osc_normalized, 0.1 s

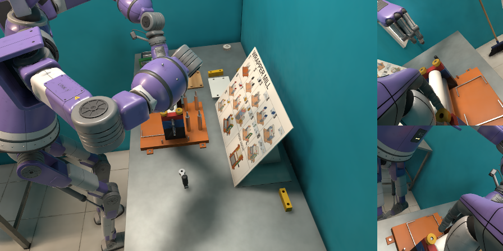R 365 -262 233, 0 0 -100, -27 96 0, 26, tips 15 19 124, 15 75 125, 7 43 74, -10 40 66. L 422 -60 163, 0 -1 -100, 16 99 -1, 10, tips 15 -29 124, 16 -62 125, 6 -45 63, -10 -42 56. Base. Camera 159 -988 878, 25 66 -71, 90 -42 -7

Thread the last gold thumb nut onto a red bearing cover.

[0.000, 0.000, 0.000, 0.000, 0.000, 0.000, 0.47, 0.000, 0.000, 0.000, 0.000, 0.000, 0.000, 0.000, 0.000, 0.000, 0.000, 0.000, 0.000, -0.001, -0.001, -0.014, 0.000, 0.000, 0.000, 1.00, 0.000, 0.000, 0.000, 0.000, 0.000, 0.000, 0.000, 0.000, 0.000, 0.000, 0.000, 0.000, 0.000, 0.000, 0.000]
